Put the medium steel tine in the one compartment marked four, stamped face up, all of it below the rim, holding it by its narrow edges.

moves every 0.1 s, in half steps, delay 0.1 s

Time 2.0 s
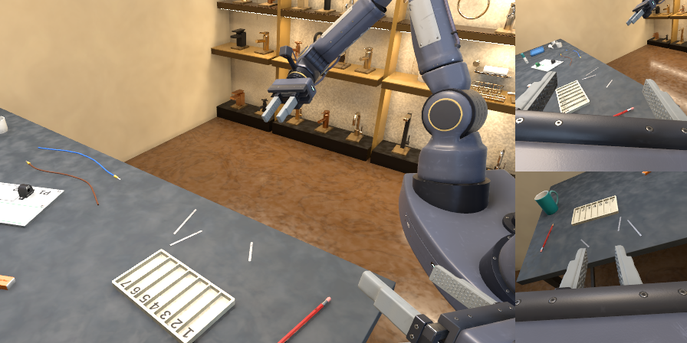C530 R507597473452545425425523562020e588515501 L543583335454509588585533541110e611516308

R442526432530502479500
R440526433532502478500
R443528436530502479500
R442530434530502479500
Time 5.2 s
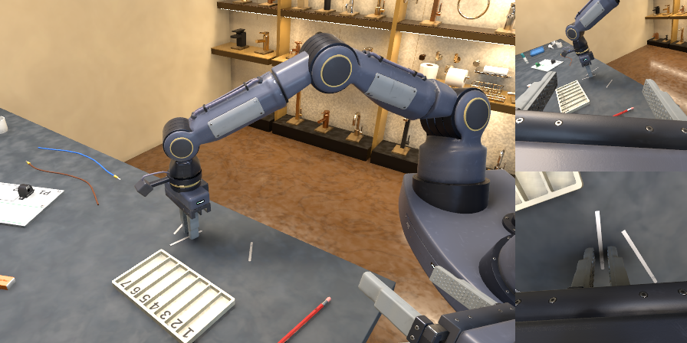C530 R465644425500600501438500578016e535551440 L543583335454509588585533541110e611516308

hold
hold
R501502502498500501497
hold
hold
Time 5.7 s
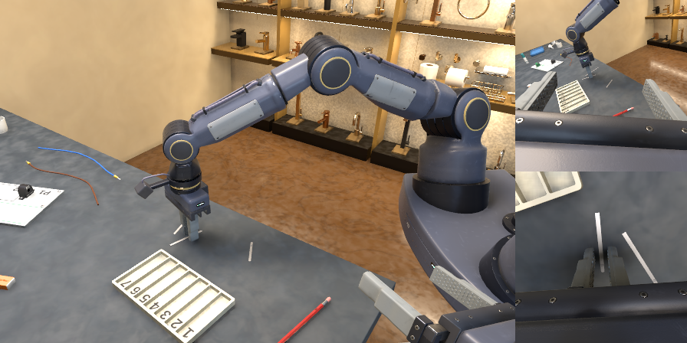C530 R465644425500600500438500578016e534552440 L543583335454509588585533541110e611516308

R501500502500500500496
hold
R503500501500500500497
hold
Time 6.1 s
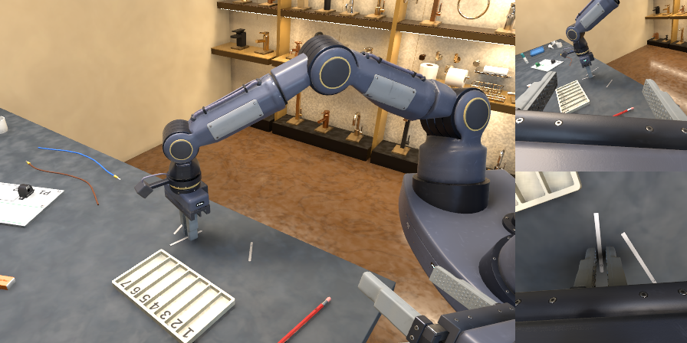C530 R465644426500600500438500578012e534552440 L543583335454509588585533541110e611516308

R503500501500500500497
hold
hold
R503500501
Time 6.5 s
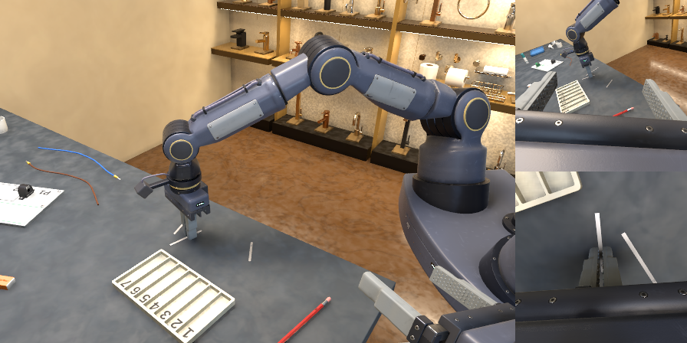C530 R465644426500600500438500578004e534552440 L543583335454509588585533541110e611516308

hold
R503500501500500500509
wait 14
R503490501
R504478498
R502464486500498500500
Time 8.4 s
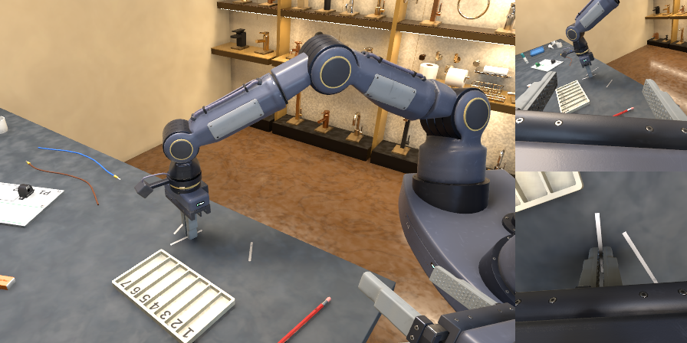C530 R465643425500600500438500578005e535552440 L543583335454509588585533541110e611516308

R502462466500494500500
R502466435500488500500
R503476408500484500500
R502488397500484500500
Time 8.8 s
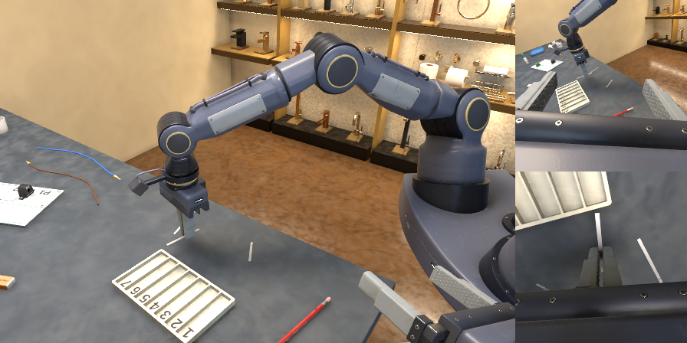C530 R465636415500600500433500574005e536550436 L543583335454509588585533541110e611516308

R504496396498486501500
R505506407498486501500
R504514419500488500500
R503520445500490500500
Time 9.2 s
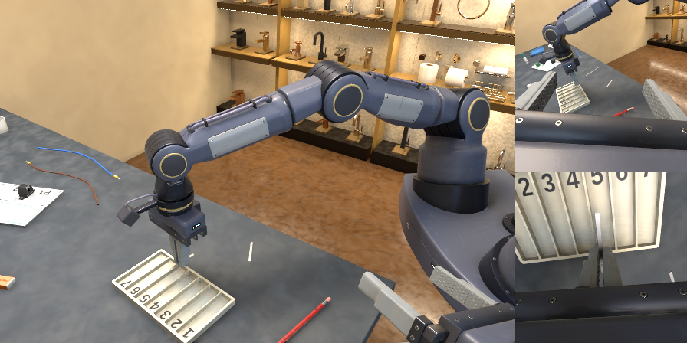C530 R466636394500600500426500567005e536560425 L543583335454509588585533541110e611516308

R502522471498494501500
R501514488
hold
hold
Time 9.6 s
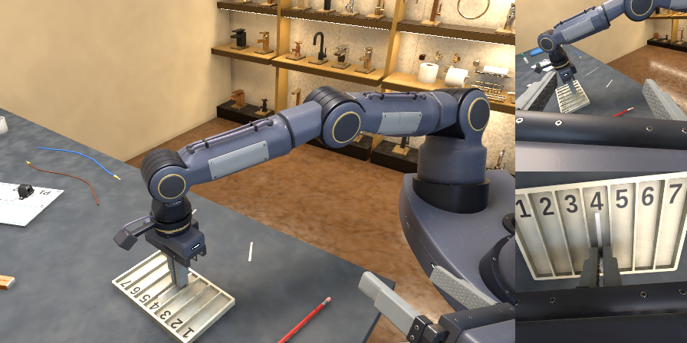C530 R465640387500600500423500564005e536571421 L543583335454509588585533541110e611516308

hold
R504504503
R504510503
R504512503
R501510502
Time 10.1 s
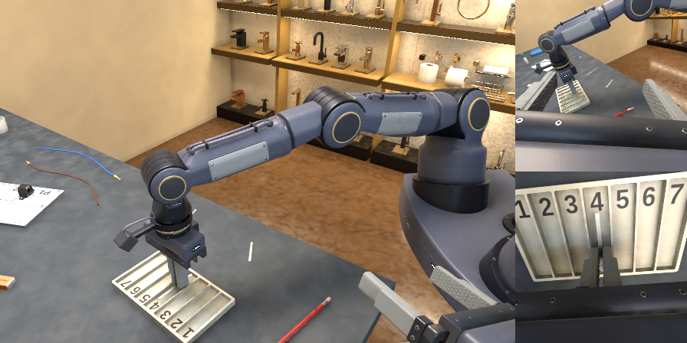C530 R466641387500600500423500564005e536571421 L543583335454509588585533541110e611516308

R501510502
hold
R504498503
hold
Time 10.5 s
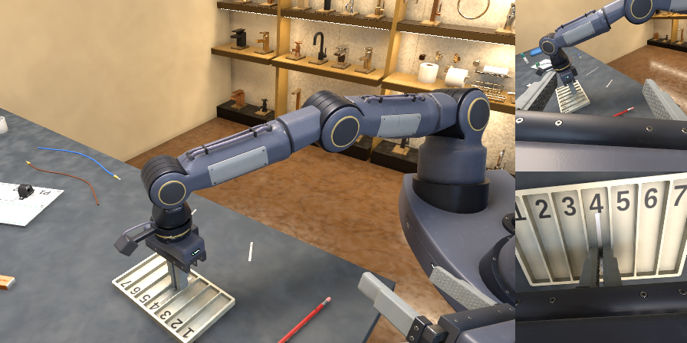C530 R465643387500600500423500564005e535573421 L542583335454509588585533541110e611516308

R504498503
R504498503500500500510
R504498503500500500504
hold
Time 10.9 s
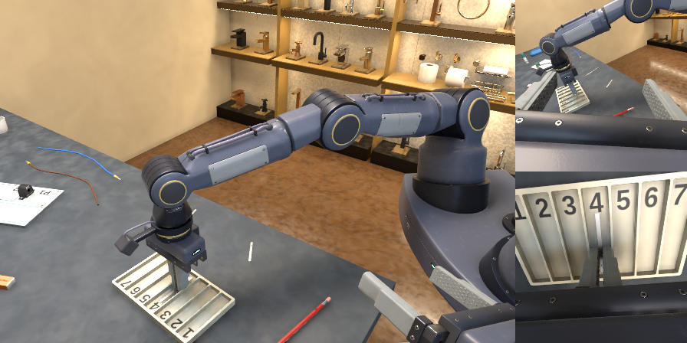C530 R466643387500600500423500564005e536572421 L543583335454509588585533541110e611516308

hold
hold
hold
hold
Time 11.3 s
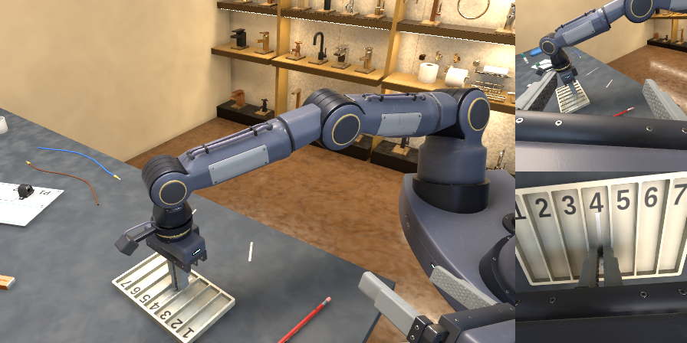C530 R466643387500600500423500564006e536572421 L543583335454509588585533541110e611516308

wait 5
R503498501500500500497
hold
R504498503
hold
R504498503500498500506
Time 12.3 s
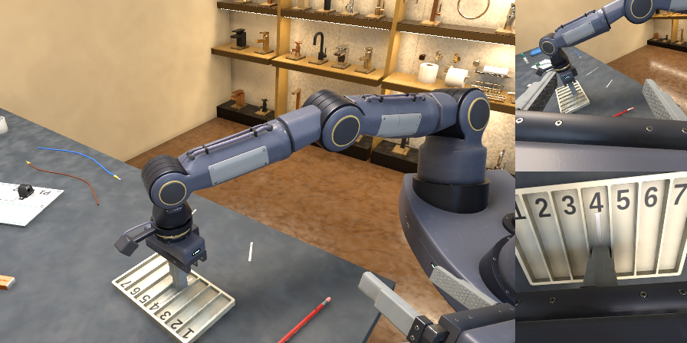C530 R466643387500600500423500564000e536572421 L543583335454509588585533541110e611516308

hold
hold
hold
hold
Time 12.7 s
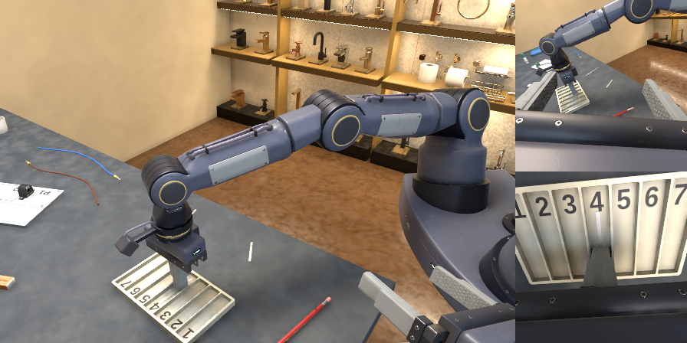C530 R466643387500600500423500564000e536572421 L543583335454509588585533541110e611516308

hold
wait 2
R503492501
R503482501
R504470503
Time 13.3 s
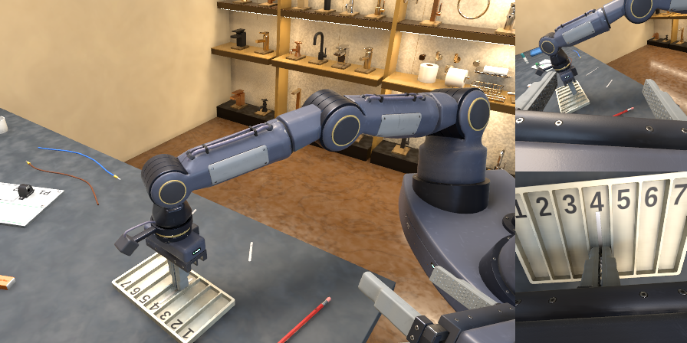C530 R466642387500600500423500564002e536572421 L543583335454509588585533541110e611516308

R504460503499500503500
R504446505495500509500
R507432506493502514540
R519424511492500519540
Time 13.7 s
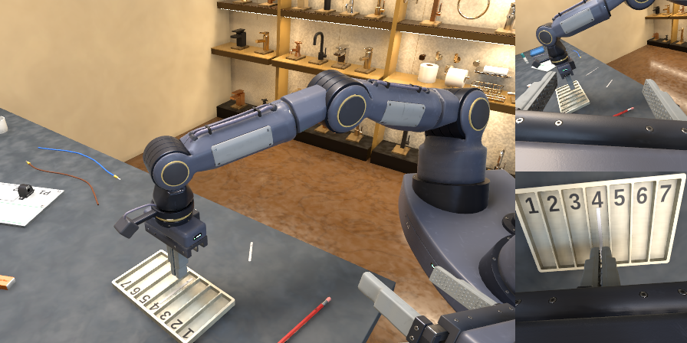C530 R466633387496600498423498564002e537563421 L543583335454509588585533541110e611516308

R530426517490500520540
R544424523489500523540
R558432530489500523540
R563444530490500520540e574398549
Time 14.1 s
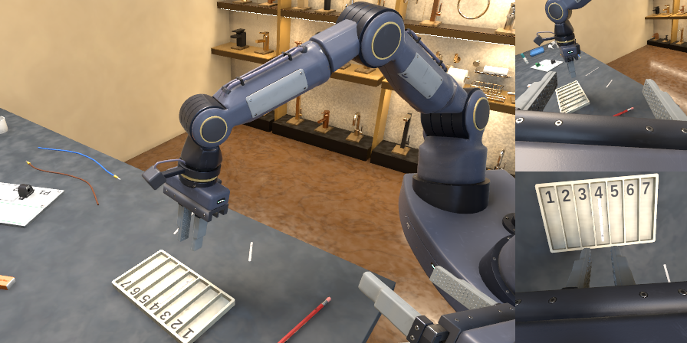C530 R473617391480598491424491564032e549536427 L543583335454509588585533541110e611516308

R555462527492500517540
R541478521494500512540
R521490512498500505540
R507496506498500501528
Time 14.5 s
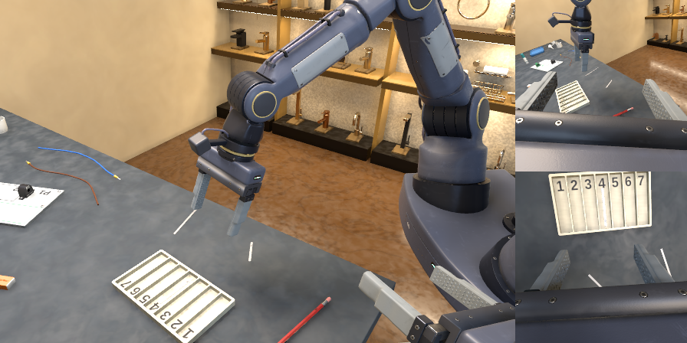C530 R483610395469594485425486565089e562519435 L543583335454509588585533541110e611516308

hold
hold
hold
hold
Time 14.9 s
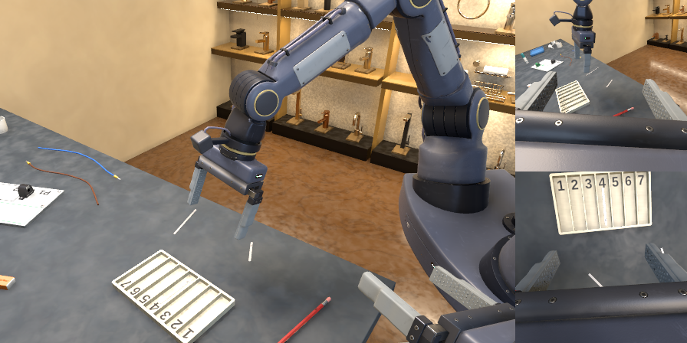C530 R483610396469594485425486565110e563518436 L543583335454509588585533541110e611516308

hold
hold
hold
hold
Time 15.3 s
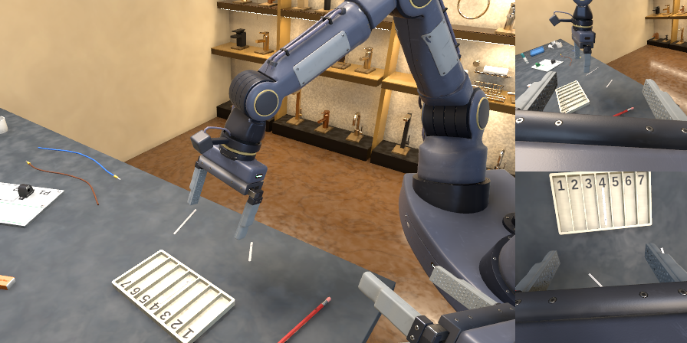C530 R483610396469594485425486565110e563518436 L543583335454509588585533541110e611516308

hold
hold
hold
hold
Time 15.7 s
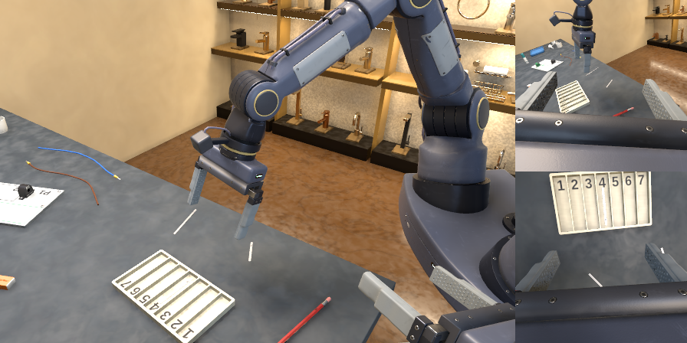C530 R483610396469594485425486565110e563518436 L543583335454509588585533541110e611516308

done
